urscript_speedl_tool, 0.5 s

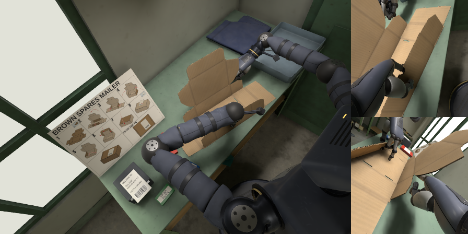R 198 879 713, -25 95 -16, -81 -30 -50, 0, tips 26 84 87, 19 140 101, 5 40 64, -10 38 59, -21 38 54. L 131 877 446, 0 97 -25, 1 -25 -97, 24, tips 19 -52 118, 20 -67 124, -2 -117 127, -13 -50 120, -27 -54 109. Camera 1712, -12 86 50, 99 14 0

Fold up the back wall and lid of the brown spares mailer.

speedl(in_tool([0.017, 0.014, -0.010, 0.13, 0.04, -0.16]), a=5) # right
rq_move(255) # right
set_thumb([0.000, 0.000, 0.000]) # right
set_index([0.039, 0.010, -0.014]) # right
set_middle([0.000, 0.000, 0.000]) # right
set_ring([0.000, 0.000, 0.000]) # right
set_little([0.000, 0.000, 0.000]) # right
speedl(in_tool([0.000, 0.000, 0.000, 0.00, 0.00, 0.00]), a=5) # left
rq_move(229) # left
set_thumb([-0.001, 0.002, 0.003]) # left
set_index([0.000, 0.000, 0.000]) # left
set_middle([0.003, 0.002, 0.002]) # left
set_ring([0.000, 0.000, 0.000]) # left
set_little([0.000, 0.000, 0.000]) # left
